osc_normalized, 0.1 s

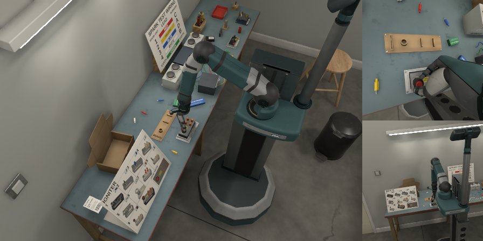R 124 -377 76, 45 40 -80, -59 -54 -60, 15, tips 14 25 124, 15 65 125, 6 45 63. Base. Camera 1058 29 1614, -52 -24 -82, -41 91 0

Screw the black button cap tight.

[-0.004, 0.002, -0.002, 0.005, -0.001, -0.078, 0.99, -0.001, -0.032, 0.009, -0.003, 0.019, 0.006, 0.000, 0.000, 0.000, 0.000, 0.000, 0.000]
